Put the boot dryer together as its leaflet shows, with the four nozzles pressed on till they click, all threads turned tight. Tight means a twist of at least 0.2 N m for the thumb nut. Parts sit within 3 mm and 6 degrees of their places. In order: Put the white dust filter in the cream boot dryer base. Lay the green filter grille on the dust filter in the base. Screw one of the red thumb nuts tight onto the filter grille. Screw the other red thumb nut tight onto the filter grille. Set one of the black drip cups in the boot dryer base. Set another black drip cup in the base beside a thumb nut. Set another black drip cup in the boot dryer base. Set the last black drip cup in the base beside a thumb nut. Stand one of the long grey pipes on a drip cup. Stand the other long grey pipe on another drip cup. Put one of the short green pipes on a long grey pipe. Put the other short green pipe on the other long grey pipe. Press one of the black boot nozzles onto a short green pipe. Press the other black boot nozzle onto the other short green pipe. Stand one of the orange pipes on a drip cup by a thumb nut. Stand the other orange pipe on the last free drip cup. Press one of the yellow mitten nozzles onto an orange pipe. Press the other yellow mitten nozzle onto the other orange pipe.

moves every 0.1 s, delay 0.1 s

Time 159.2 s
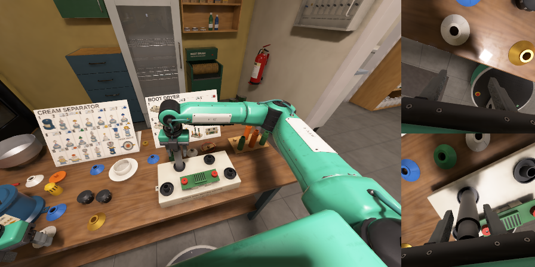C542 R474615343500600500600500501054e567567349 L373632266500600500591500542074e347564177 E485542

R501466499
R502464499
R507466502
R514468506
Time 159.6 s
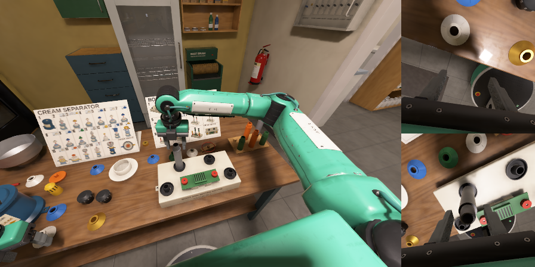C542 R474602343500600501600500501054e566561350 L373632266500600500591500542074e347564177 E485542

R529475515500501500500
R545482525500503500500e542479493
R556490532500504500500e553483489
R559494533500504500500e554493486
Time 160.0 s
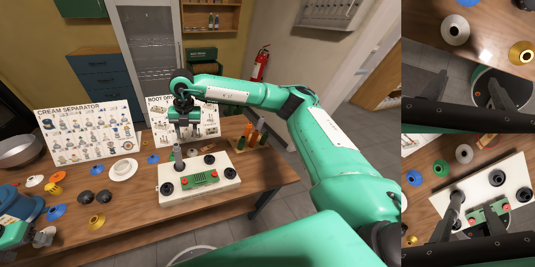C542 R488593351500600501600500498054e577554348 L373632266500600500591500542074e347564177 E485542

R560498533500504500500e550500484
R559499534500504500500
R559501533500504500500
R559503533500504500500
